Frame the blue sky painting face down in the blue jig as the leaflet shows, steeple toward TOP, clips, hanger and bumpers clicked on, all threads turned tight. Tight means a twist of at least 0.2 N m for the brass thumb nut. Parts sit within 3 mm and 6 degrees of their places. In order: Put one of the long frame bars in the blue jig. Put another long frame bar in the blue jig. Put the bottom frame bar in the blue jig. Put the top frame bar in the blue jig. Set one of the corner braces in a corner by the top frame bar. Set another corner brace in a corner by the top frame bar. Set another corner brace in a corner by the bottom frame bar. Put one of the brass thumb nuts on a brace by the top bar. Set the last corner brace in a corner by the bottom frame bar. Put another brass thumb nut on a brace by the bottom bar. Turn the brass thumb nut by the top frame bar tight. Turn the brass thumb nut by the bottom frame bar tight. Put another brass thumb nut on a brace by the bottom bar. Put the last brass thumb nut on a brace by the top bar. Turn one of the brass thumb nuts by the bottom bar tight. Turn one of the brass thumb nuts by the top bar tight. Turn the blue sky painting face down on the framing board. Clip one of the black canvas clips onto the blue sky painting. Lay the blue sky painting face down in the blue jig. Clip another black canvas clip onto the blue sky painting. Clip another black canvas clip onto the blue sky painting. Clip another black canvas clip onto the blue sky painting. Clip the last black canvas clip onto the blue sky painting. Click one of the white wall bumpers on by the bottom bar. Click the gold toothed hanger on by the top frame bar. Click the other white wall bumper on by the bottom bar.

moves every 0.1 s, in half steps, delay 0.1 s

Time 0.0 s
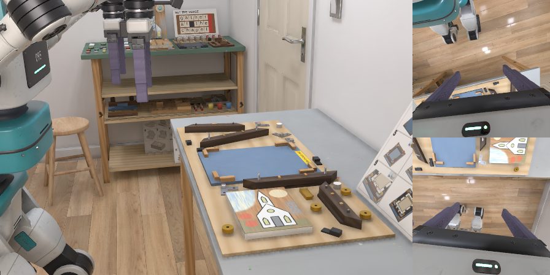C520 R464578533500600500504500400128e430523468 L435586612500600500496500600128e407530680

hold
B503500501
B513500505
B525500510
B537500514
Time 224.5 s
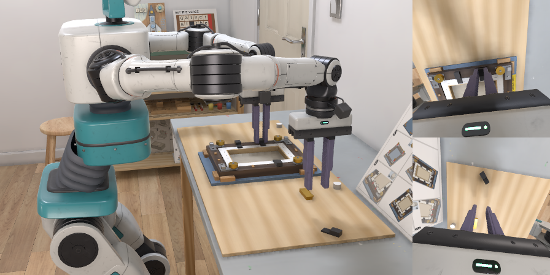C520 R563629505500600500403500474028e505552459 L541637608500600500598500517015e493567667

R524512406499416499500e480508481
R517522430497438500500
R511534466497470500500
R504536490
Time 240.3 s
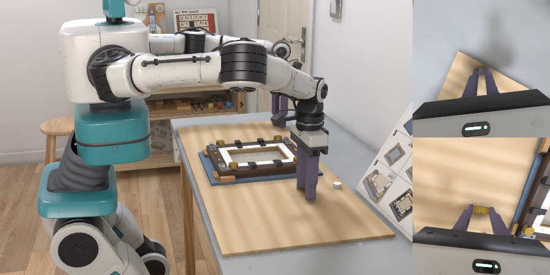C520 R561644532500600500482500598049e518551476 L563644668500600500573501432019e489570674

R500432508500494500500
R500444525499462501500
R501462542499428501500e513484532
R502482555500408500500e519492541
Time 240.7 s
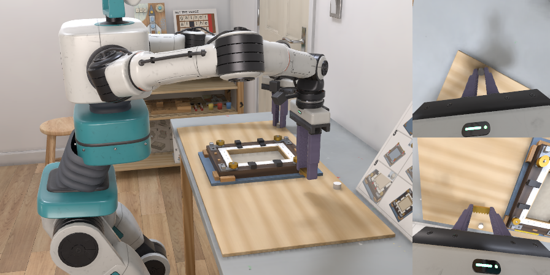C520 R561630534500600500470500595049e517546476 L563644668500600500573501432019e489570674

R504494562500402500500e522502546
R504502565500400500500e523508551
R504502565501398501500e521510548
R504500562501398501500e519510549
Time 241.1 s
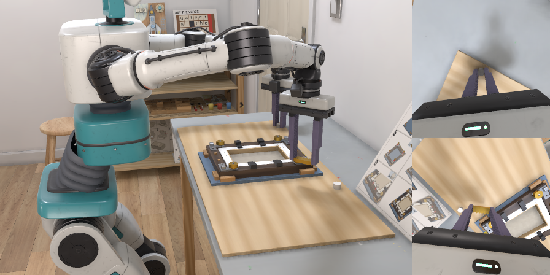C520 R562628548500600499414500552049e522546487 L563644668500600500573501432019e489570674

R502500564501400499500e516510549
R504500565501400499500e515510554
R505500564500398500500
R504500562500398500500
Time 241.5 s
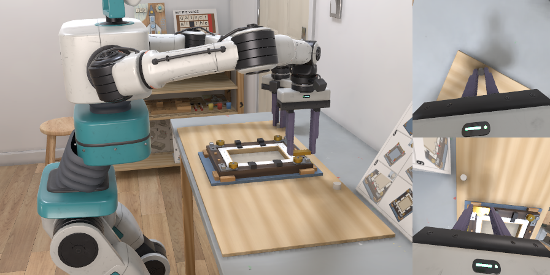C520 R563628562500600500403500478049e525548498 L563644668500600500573501432019e489570674

R502500564501398499500
R504500565501398499500
R502502564500400500500
R504504565500402500500
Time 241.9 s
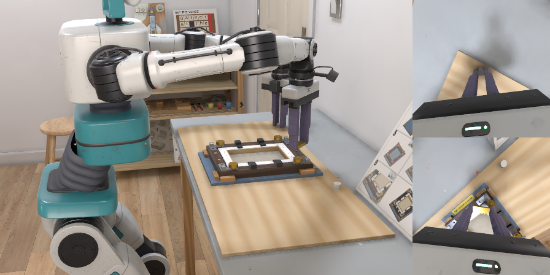C520 R564628576500600500446500416049e528551510 L563644668500600500573501432019e489570674

R504506562501408499500
R502512544501432499500
R502516521501458499500
R502518507500480500500
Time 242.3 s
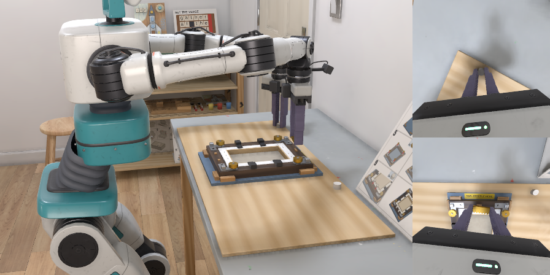C520 R564630588500600500508500400049e528555523 L563644668500600500573501432019e489570674

R500518503500494500500
hold
hold
hold
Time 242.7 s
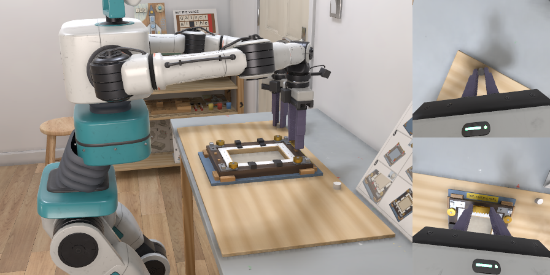C520 R564633589500600500517500401049e528557524 L563644668500600500573500432019e489570674

hold
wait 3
R501504501
R500508503
R499512501
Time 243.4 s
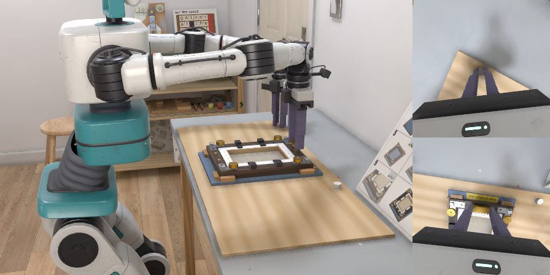C520 R564633589500600500516500401049e528557524 L563644668500600500573501432019e489570674

R500510500
R500510500
R500510500
R500510500
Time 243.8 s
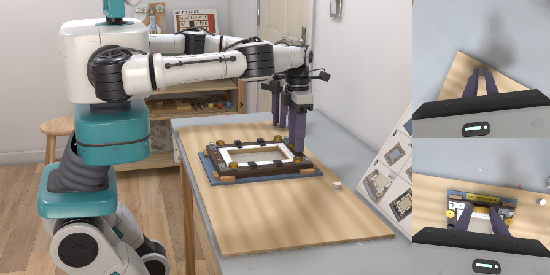C520 R564636589500600500517500401049e528558524 L563644668500600500573501432019e489570674

R500512500
hold
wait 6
R500508500500502500510
hold
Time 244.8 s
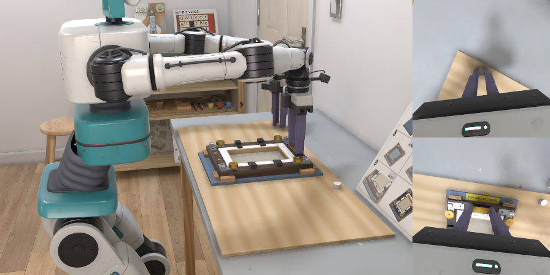C520 R564637589500600500516500401049e528559524 L563644668500600500573501432019e489570674

R500508500500500500500
hold
R501496501
R501488501
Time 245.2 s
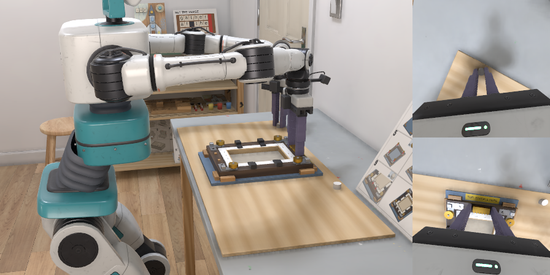C520 R564638589500600500516500401059e528559524 L563644668500600500573501432019e489570674

R499484501
R500484500
R500488500
R501494501
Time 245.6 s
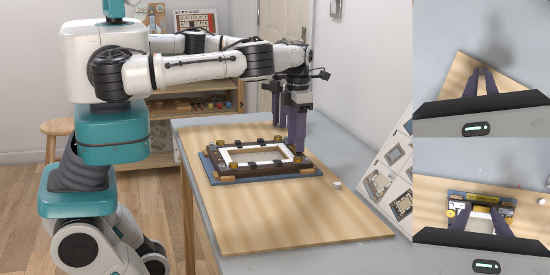C520 R564634589500600500516500401059e528558524 L563644668500600500573501432019e489570674

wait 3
R500500500500500500460
R500500500500500500460
R500500500500500500460
hold
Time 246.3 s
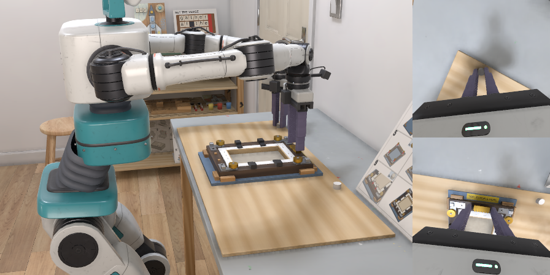C520 R564634590500600500516500401059e528558525 L563644668500600500573501432019e489570674

R500500500500500500463
hold
hold
hold
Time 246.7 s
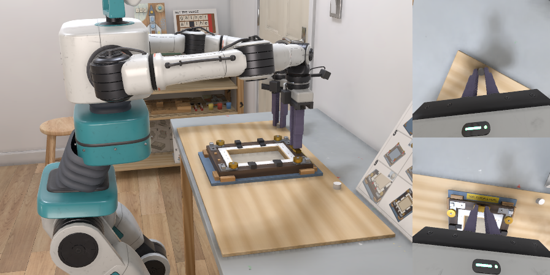C520 R564634590500600500516500401019e528558525 L563644668500600500573501432019e489570674

hold
hold
R500504500
R500508500
R500512500
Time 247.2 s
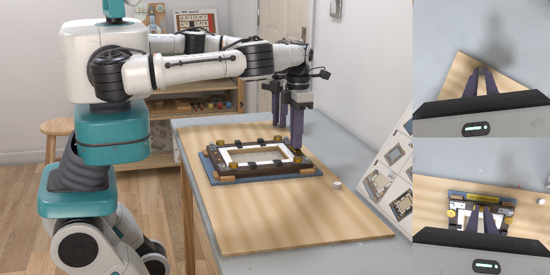C520 R564635590500600500516500401014e528558525 L563644668500600500573501432019e489570674

R500516500e500502503
R500522500e500504503
R500528500
R500534500
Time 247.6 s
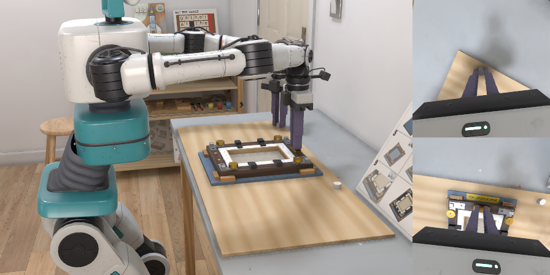C520 R564635590501600500516500401014e528558525 L563644668500600500573500432019e489570674

R500538497
R500542497
R500542500
hold
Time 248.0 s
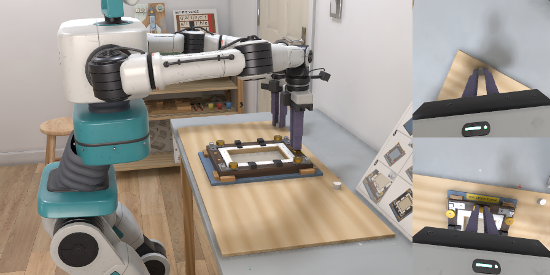C520 R564635590501600500516500401014e528558525 L563644668500600500573500432019e489570674

hold
R500538500
R500528500
R500518500
R500510500
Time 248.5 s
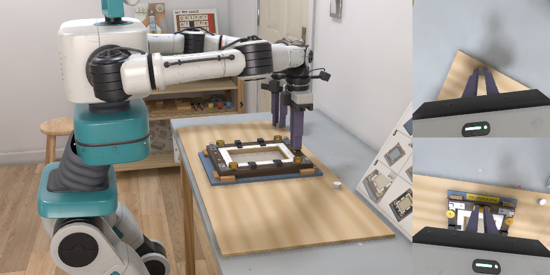C520 R564635590500600500516500401014e527558525 L563644668500600500573500432019e489570674

R500506500
R500504500
hold
hold
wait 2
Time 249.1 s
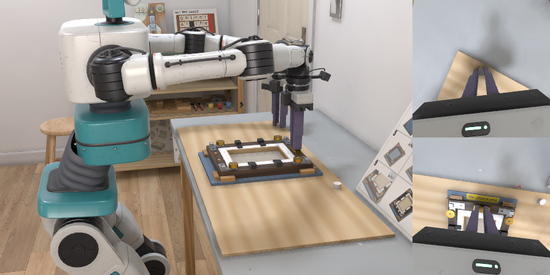C520 R564635590500600500516500401014e528558525 L563644668500600500573501432019e489570674

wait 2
R501488499 L500482500
R504472493500500500518 L500460500
R515466464500502500500 L497434494
R527474429500506500500 L490424485
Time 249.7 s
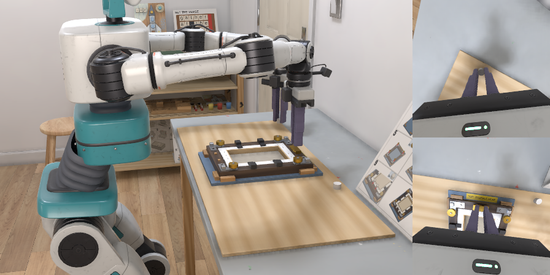C520 R565631588500600500516500401015e528556524 L563638668500600500573501432019e489568674

R538486403500508500500 L473440459
R544494392500508500500 L454468433
R544500389499508501500 L439490413
R545502388499508501500 L431498402e481494520
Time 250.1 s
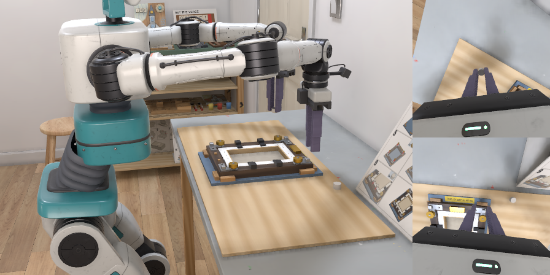C520 R573628567500600500510500400032e528554509 L556627657501600501573500432019e485562680

R544506389500508500500 L428502396
R539510399500508500500 L428502396
R527526432 L426502395
R514538466 L426502395
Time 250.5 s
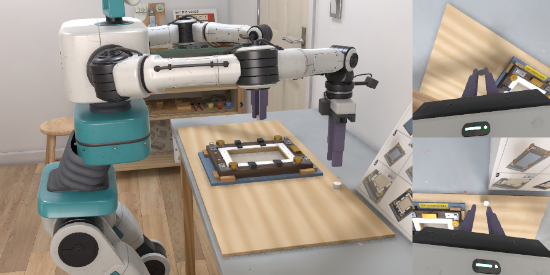C520 R582630544500600501504501400032e526556496 L540627635501600501573500432019e482561683

R504536487 L428502396
R501526499 L428502396
R500512500 L428502394
R500504500 L428502396
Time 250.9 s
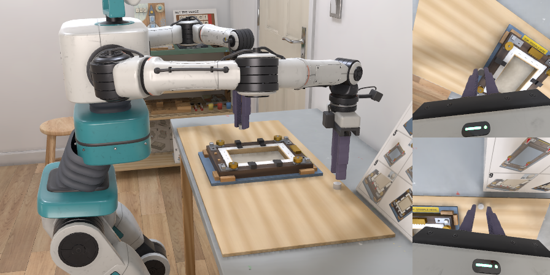C520 R583637542500600500504500400032e526559494 L524627613500600501573500432019e486562679

L428502396
L431502399
L444510420e529496442
Re500492503 L461518445e522502457
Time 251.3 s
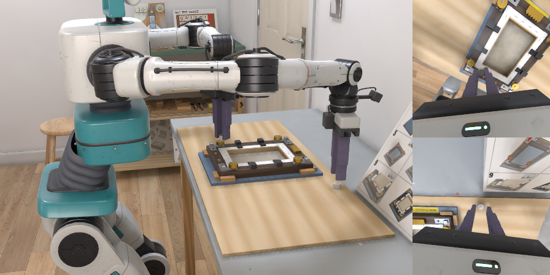C520 R583637541500600500504500400032e526559494 L509628591500600501573501432019e494562666

L481522471
L494522492
L500514500
hold
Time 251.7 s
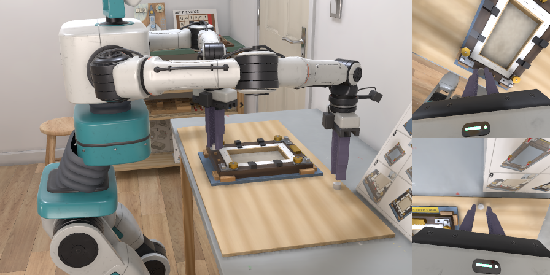C520 R583637541500600500504500400032e526558494 L505632586499600501573501432019e496563660

hold
hold
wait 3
R500510503500502500500 L501504501
R500520503 L500508503
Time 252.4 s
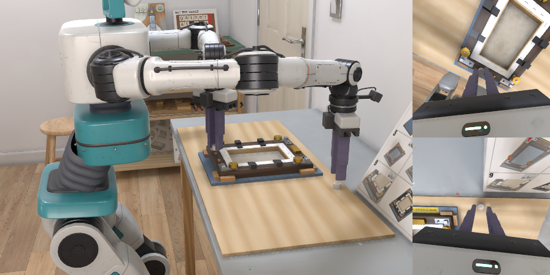C520 R583637541500600500504500400032e526558494 L505632586500600500573501432019e496564660

R501528501 L499510501
R500528500 L500510500
R499522501 L500510500
R500514500 L500510500
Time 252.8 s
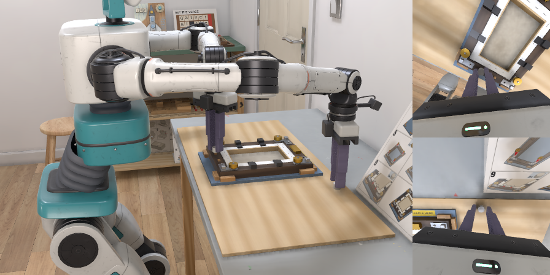C520 R583643542500600500503500400032e526561495 L506634586500600500573500432019e496565660

R500508500 L500508500
L500508500500502500500
L500508500500520500500
L500508500500542500500
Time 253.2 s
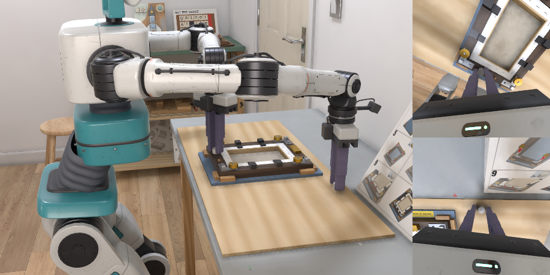C520 R583644542500600500503500400032e526562495 L506635586500600500571500430019e496565660

L499510501500566500500
L499510501500586500500
L500508500500594500500
L500502500500596500500
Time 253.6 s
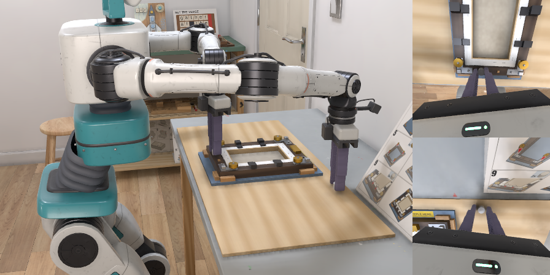C520 R583645542500600500503500400032e526562495 L505636586500600501526501403019e496565660

L500502500500600500500
L500502500500600500500
L501502501500598500500
L501502501500596500500
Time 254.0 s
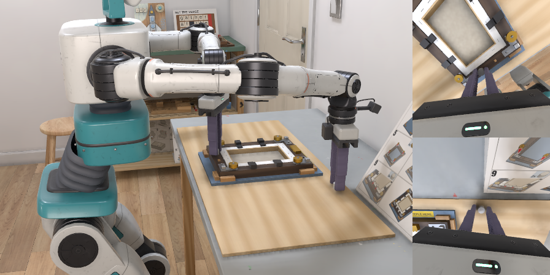C520 R583644542500600500503500400032e526562495 L505636586500600501456501410020e496565660

L500502500500580500500
R500500500500500500468 L500502500500558500500
L500502500500532500500
hold
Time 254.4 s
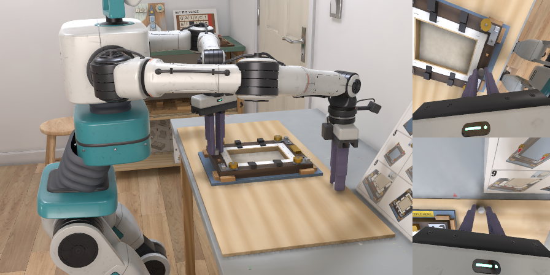C520 R583644542500600500503500400032e526562495 L505636586500600500418501443019e496565660

hold
hold
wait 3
L500502500500488500500
L500504500500476500500
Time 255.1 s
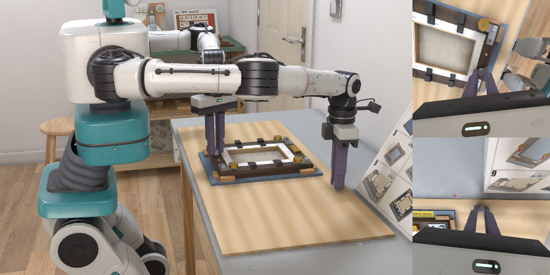C520 R583644542500600500503500400019e526562495 L505636586500600500417501445019e496565660

L500510500500482500500
L500516500500492500500
L500522500
L500524500
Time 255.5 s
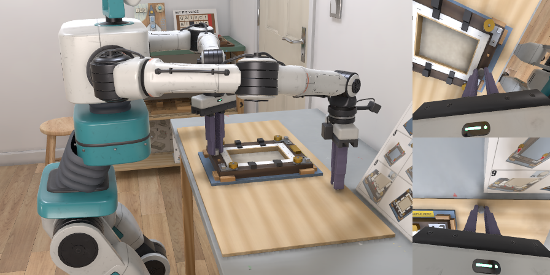C520 R583644542500600500503500400019e526562495 L505637586501600500423501436019e496565660

L500528500
L500530500
L500532500
L500530500
L500522500
L499512501
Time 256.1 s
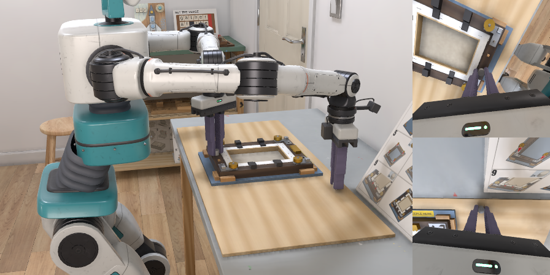C520 R583644542500600500503500400019e526562495 L505637586501600500423501436019e496565660

L500504500e500496500
L500496500e500488503
L500494500e500492503
hold
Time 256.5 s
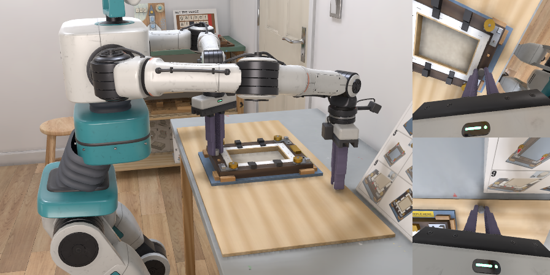C520 R583644542500600500503500400019e526562495 L505637586501600500423501436019e496564660

hold
hold
L500498500
hold
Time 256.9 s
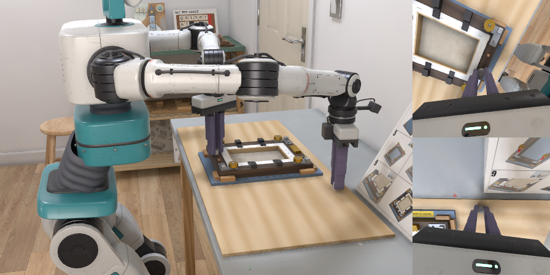C520 R583644542500600500503500400019e526562495 L505636586500600500424501436019e496564660

hold
hold
L500502500
L500506500500500500510
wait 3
